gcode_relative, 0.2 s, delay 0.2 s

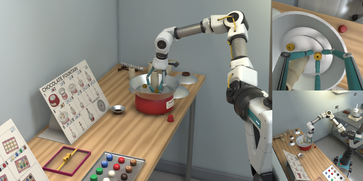R 307 -706 127, 5 -17 -98, 70 70 -9, 29, tips 0 -21 199, 18 11 200, -18 11 199. Base. Camera 752 1330 1078, -15 -90 -42, -99 16 0

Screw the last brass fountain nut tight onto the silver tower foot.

G91 G1 X0.2 Y0.2 Z-0.4 A0.3 B0.0 C-16.8 S9.4
M100 (thumb) 0.0 3.3 -1.5
M100 (index) -4.7 -2.6 -2.0
M100 (middle) 4.7 -3.1 -2.0
